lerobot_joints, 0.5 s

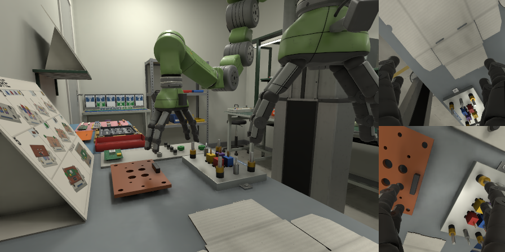R joints -30 10 30 68 126 141 -46, 481 38 93, -1 0 -100, -93 -38 1, 126, tips 19 -74 147, 18 75 147, -18 74 146, -18 -74 146. L joints 32 -25 79 61 116 153 -130, 404 398 174, 0 0 -100, 83 -56 0, 126, tips 18 74 147, 18 -74 147, -18 -74 147, -18 74 147. Torso joints 765. Base. Camera 661 585 228, -38 -91 -16, -92 39 -1
{"right_j1.pos": -30.3, "right_j2.pos": 10.0, "right_j3.pos": 30.4, "right_j4.pos": 68.4, "right_j5.pos": 125.6, "right_j6.pos": 140.9, "right_j7.pos": -46.3, "right_grip.pos": 100, "right_thumb_x.pos": 18.8, "right_thumb_y.pos": -73.6, "right_thumb_z.pos": 146.6, "right_index_x.pos": 18.4, "right_index_y.pos": 74.5, "right_index_z.pos": 146.5, "right_middle_x.pos": -18.4, "right_middle_y.pos": 74.0, "right_middle_z.pos": 146.2, "right_ring_x.pos": -18.4, "right_ring_y.pos": -74.1, "right_ring_z.pos": 146.2, "left_j1.pos": 31.9, "left_j2.pos": -25.1, "left_j3.pos": 79.3, "left_j4.pos": 60.8, "left_j5.pos": 115.8, "left_j6.pos": 152.9, "left_j7.pos": -130.0, "left_grip.pos": 100, "left_thumb_x.pos": 18.4, "left_thumb_y.pos": 74.0, "left_thumb_z.pos": 146.6, "left_index_x.pos": 18.4, "left_index_y.pos": -74.1, "left_index_z.pos": 146.5, "left_middle_x.pos": -18.4, "left_middle_y.pos": -74.1, "left_middle_z.pos": 146.5, "left_ring_x.pos": -18.4, "left_ring_y.pos": 74.1, "left_ring_z.pos": 146.5, "t1.pos": 765.5, "forward.pos": 0.0, "left.pos": 0.0, "turn_left.pos": 0.0}

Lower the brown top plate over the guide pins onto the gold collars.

{"right_j1.pos": -27.2, "right_j2.pos": 34.5, "right_j3.pos": 11.9, "right_j4.pos": 52.1, "right_j5.pos": 138.2, "right_j6.pos": 121.6, "right_j7.pos": -16.4, "right_grip.pos": 100, "right_thumb_x.pos": 18.7, "right_thumb_y.pos": -74.1, "right_thumb_z.pos": 146.5, "right_index_x.pos": 18.4, "right_index_y.pos": 73.5, "right_index_z.pos": 146.4, "right_middle_x.pos": -18.4, "right_middle_y.pos": 73.9, "right_middle_z.pos": 146.3, "right_ring_x.pos": -18.4, "right_ring_y.pos": -74.0, "right_ring_z.pos": 146.3, "left_j1.pos": 31.9, "left_j2.pos": -25.2, "left_j3.pos": 79.4, "left_j4.pos": 60.7, "left_j5.pos": 115.8, "left_j6.pos": 153.0, "left_j7.pos": -130.1, "left_grip.pos": 100, "left_thumb_x.pos": 18.4, "left_thumb_y.pos": 74.0, "left_thumb_z.pos": 146.6, "left_index_x.pos": 18.4, "left_index_y.pos": -74.1, "left_index_z.pos": 146.5, "left_middle_x.pos": -18.4, "left_middle_y.pos": -74.1, "left_middle_z.pos": 146.5, "left_ring_x.pos": -18.4, "left_ring_y.pos": 74.1, "left_ring_z.pos": 146.5, "t1.pos": 765.5, "forward.pos": 0.0, "left.pos": 0.0, "turn_left.pos": 0.0}
